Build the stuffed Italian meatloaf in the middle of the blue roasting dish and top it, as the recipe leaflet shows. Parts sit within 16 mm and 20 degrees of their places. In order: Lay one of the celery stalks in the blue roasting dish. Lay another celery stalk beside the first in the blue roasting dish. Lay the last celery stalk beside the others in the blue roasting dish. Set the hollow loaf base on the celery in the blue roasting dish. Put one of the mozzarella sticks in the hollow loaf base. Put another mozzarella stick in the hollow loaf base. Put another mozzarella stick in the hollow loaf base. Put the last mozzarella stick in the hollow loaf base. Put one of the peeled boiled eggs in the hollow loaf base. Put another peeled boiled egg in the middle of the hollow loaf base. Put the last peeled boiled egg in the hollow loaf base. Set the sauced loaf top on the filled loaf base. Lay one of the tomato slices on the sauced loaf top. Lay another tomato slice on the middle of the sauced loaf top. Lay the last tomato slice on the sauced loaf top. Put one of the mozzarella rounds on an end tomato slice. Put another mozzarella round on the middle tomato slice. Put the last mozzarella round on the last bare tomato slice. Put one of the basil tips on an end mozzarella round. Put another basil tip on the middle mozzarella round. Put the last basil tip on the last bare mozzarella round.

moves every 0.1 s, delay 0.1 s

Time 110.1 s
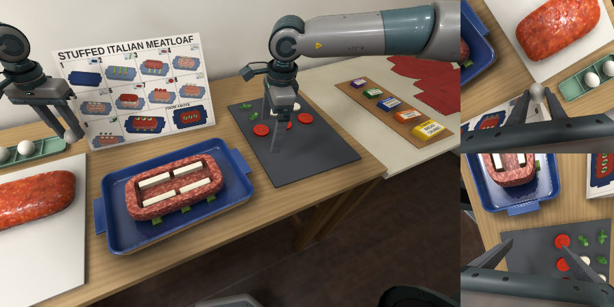C550 R533618370500600500492500600128e612538340 L390618366499600500400499504040e357537289 E491549

L573494476499526499500
L573494477499526499500
L572494477499526499500
L572494477499526500500e524491526
L571494477499526500500e527491528
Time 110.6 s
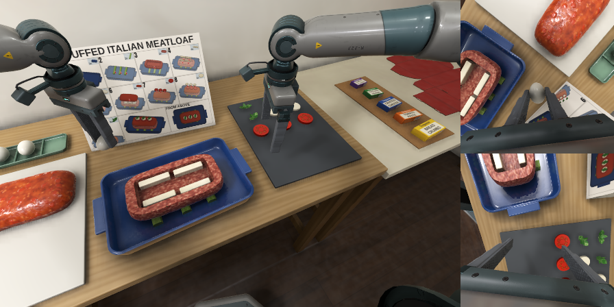C550 R533618370500600500492500600128e612538340 L419616358499600500408499539040e362533294 E491549

L572494477500525499500e531491530
L571494477500525499500e534492531
L571494477500525499500e537493532
L571494477500526499500e541493533
L571495477499526499500
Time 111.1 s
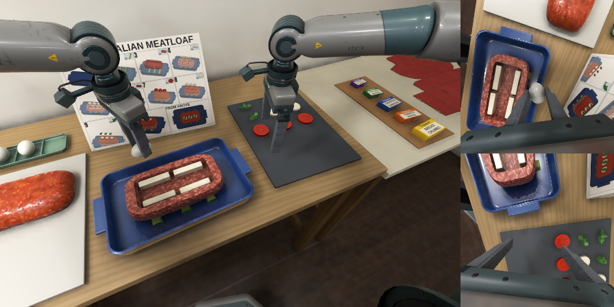C550 R533618370500600500492500600128e612538340 L447614349499600500427499568040e374529306 E491549

L571497477499526500500
L570500477500525500500
L563508478500521500500
L554517481500516499500
L536525487e529515519
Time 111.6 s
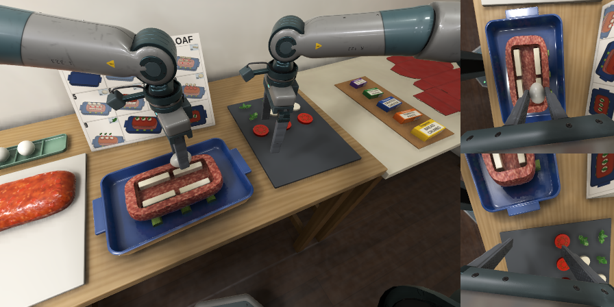C550 R533618370500600500492500600128e611538340 L474614341499600500454499589040e392528319 E491549

L519529493e518518513
L506525497e508515507
L501518498
hold
L499504499
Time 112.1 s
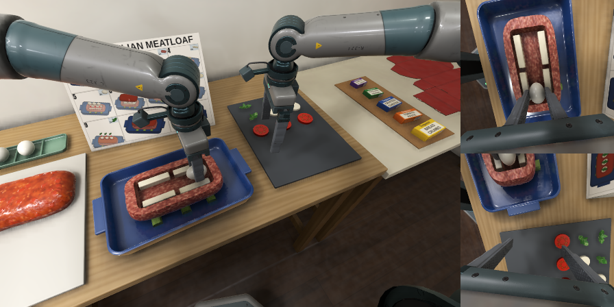C550 R533618370500600500492500600128e611538340 L481624339500600500459500591040e401533324 E491549

hold
L499500499
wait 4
L498499498
hold
hold
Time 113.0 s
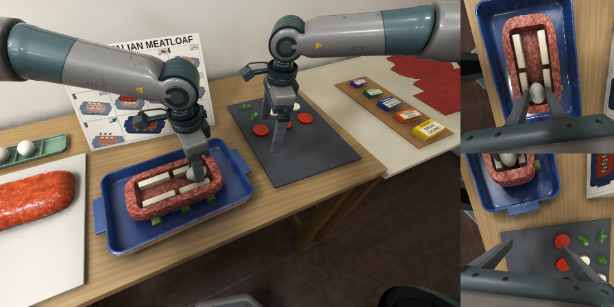C550 R533618370500600500492500600128e611538340 L481625339500600500459500591040e400534324 E491549

hold
hold
L500499499500500500510
hold
hold
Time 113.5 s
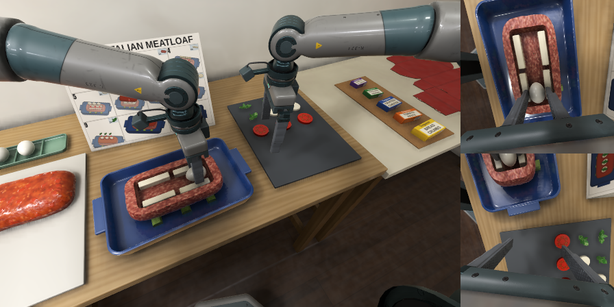C550 R533618370500600500492500600128e611538340 L480625339500600500459500591050e400534324 E491549

hold
L499497499
L499486499
L497473500500501500500
L484466502500503500500
L469467506500507500504
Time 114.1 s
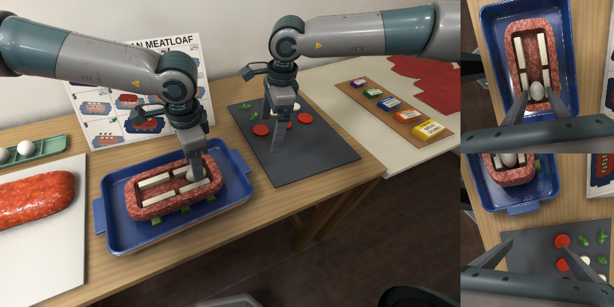C550 R533618370500600500492500600128e611538340 L480620339500600500459500591050e400532324 E491549

L450477509500512500500
L437486512500517500500e448501469
L429495514500521500500e446507466
L426500515500522500500e447511464
L426502515500523500500e451514464
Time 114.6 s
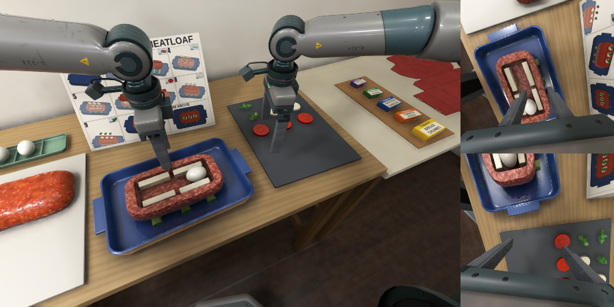C550 R533618370500600500492500600128e612538340 L459613344500600500478500597054e384529314 E491549

L426503515500523501500e454516464
L426504515500523501500e460514465
L427504515501523501500e464514466
L427504515501523501500e468513467
L426503515501523501500e471513468
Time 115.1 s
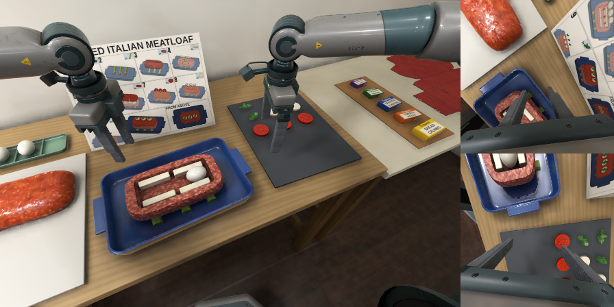C550 R533618370500600500492500600128e612538340 L430614350500600500509500600054e365534299 E491549

L426503515500523501500e475511470
L426503515500523500500
L427504515500524500500
L427504515500524501500
L427504515501523501500
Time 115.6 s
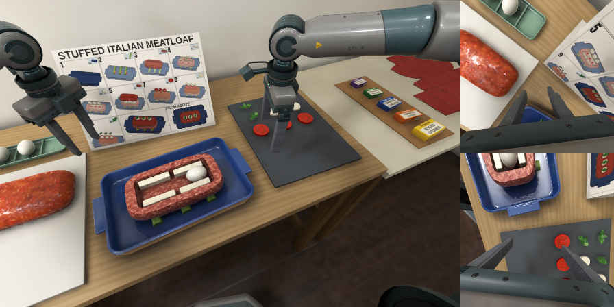C550 R533618370500600500492500600128e612538340 L401616356501600500540500592054e355539286 E491549

L427503515501523501500e492507489
L427503515501523501500
L427503515500523501500
L427504515500523501500
L427505516501523501500
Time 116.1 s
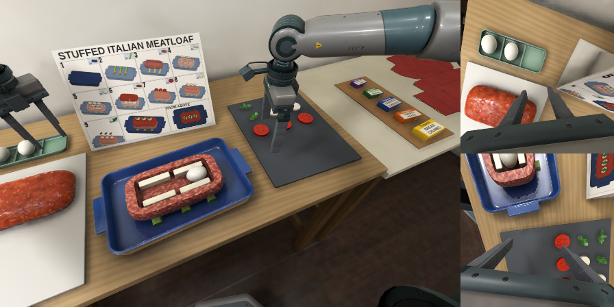C550 R533618370500600500492500600128e612538340 L372618363501600499567500575054e351543280 E491549

L428507516501524501500
L431511515501523501500
L444516512501519502500
L460520508501514502500
L478515505501509502500
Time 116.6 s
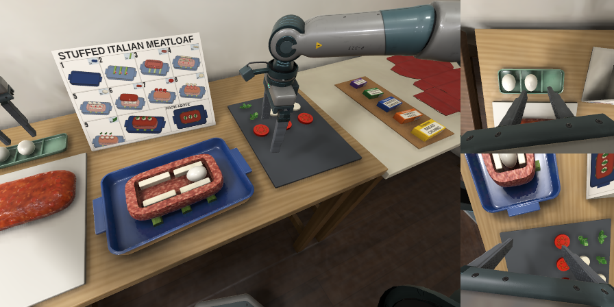C550 R533618370500600500492500600128e612538340 L345622368501600499586499552054e352547283 E491549

hold
L498502501
hold
hold
hold
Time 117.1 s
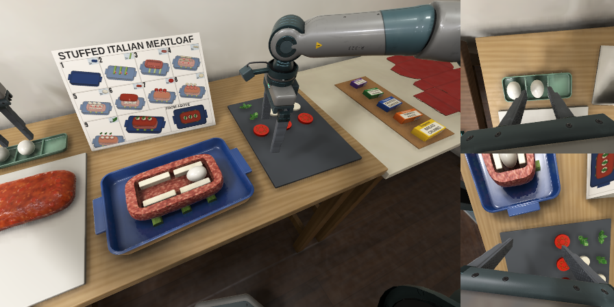C550 R533618370500600500492500600128e612538340 L341626370500600500589500547054e353550285 E491549

hold
L502498499
L503498500
hold
L503498500
L502498499
hold
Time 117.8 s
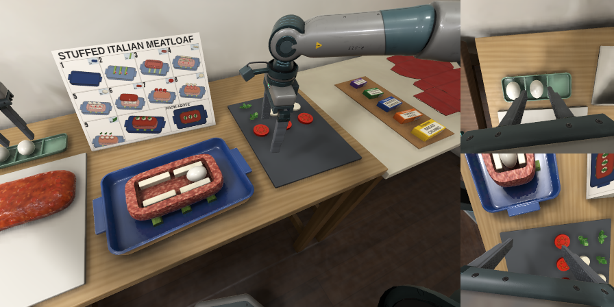C550 R533618370500600500492500600128e612538340 L341626370500600500588500547054e353549285 E491549

hold
L500510498500504500500e503503505
L499521498500508499500
L498525498500508499500
L499521498
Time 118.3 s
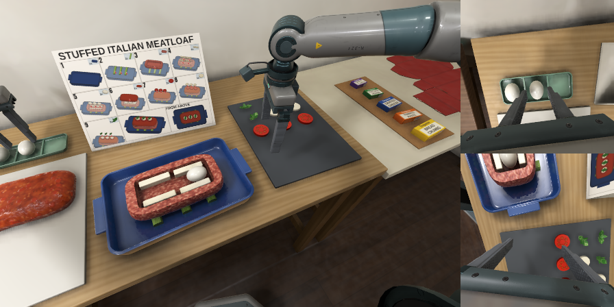C550 R533618370500600500492500600128e612538340 L341630370500600500591500542054e353550286 E491549

L500512499
L501505498
hold
L501498499500500501493
hold
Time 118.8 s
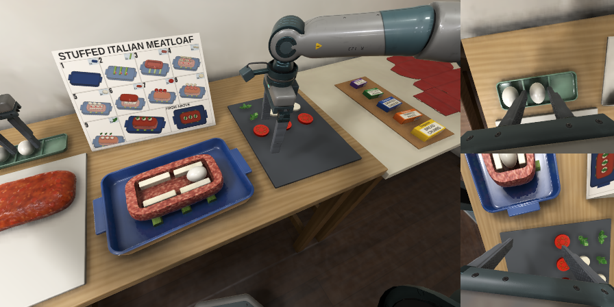C550 R533618370500600500492500600128e612538340 L341634369501600500592499540054e353553286 E491549

L501499499
L501499499
L501499499501500500495
hold
hold
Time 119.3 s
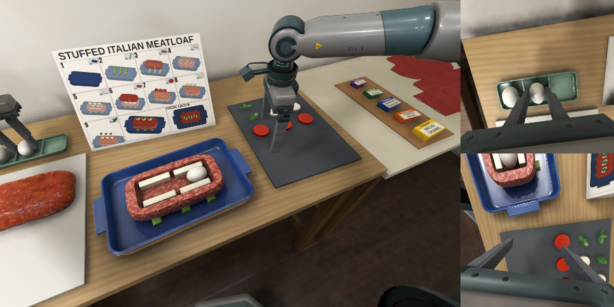C550 R533618370500600500492500600128e612538340 L341634369500600500592500540042e353553286 E491549

L501498499500500500500
hold
L501498499500500500496
hold
L501490499
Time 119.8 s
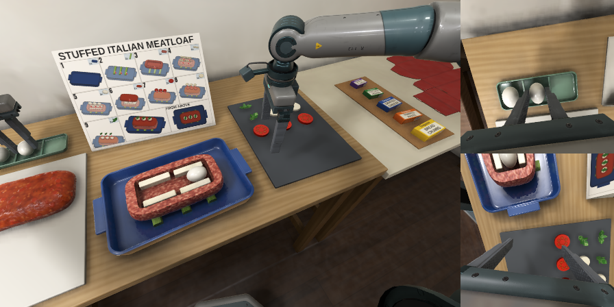C550 R533618370500600500492500600128e612538340 L341634369500600500592500540040e353553286 E491549

L501475499
L501469499
L502475498
hold
hold
